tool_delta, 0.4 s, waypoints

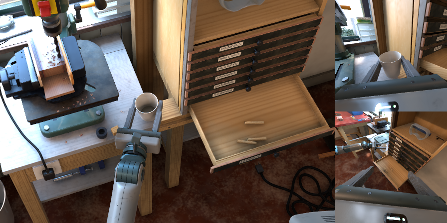R 515 1121 762, -68 64 36, 46 -1 89, 128. L -25 1448 926, 18 12 98, 98 -9 -17, 67. Camera 1519, 2 85 53, 100 -2 0

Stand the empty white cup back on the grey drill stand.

R500500500500500500500 L477483508511491509498
